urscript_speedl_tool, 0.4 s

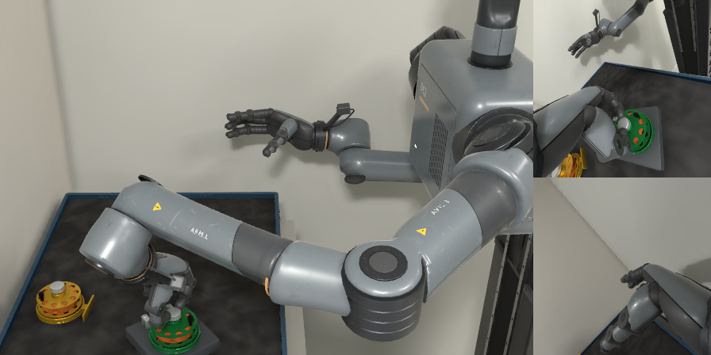R -32 617 1298, -78 6 -63, -62 -21 75, 96, tips 17 -13 122, 29 106 123, 6 107 125, -18 107 121. L -147 719 867, -1 100 1, -34 0 -94, 7, tips 18 -30 107, 25 -63 109, 6 -44 68, -13 -40 61. Base. Camera 783, 0 48 88, 100 0 0

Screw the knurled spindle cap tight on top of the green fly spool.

speedl(in_tool([0.000, 0.000, 0.000, 0.00, 0.00, 0.00]), a=5) # right
rq_move(0) # right
set_thumb([0.000, 0.000, 0.000]) # right
set_index([0.000, 0.000, 0.000]) # right
set_middle([0.000, 0.000, 0.000]) # right
set_ring([0.000, 0.000, 0.000]) # right
speedl(in_tool([0.001, -0.002, 0.002, 0.00, 0.00, 1.00]), a=5) # left
rq_move(255) # left
set_thumb([0.000, 0.000, 0.000]) # left
set_index([0.000, 0.000, 0.000]) # left
set_middle([0.000, 0.000, -0.008]) # left
set_ring([0.000, -0.002, -0.004]) # left
set_base([0.000, 0.000, 0.000])
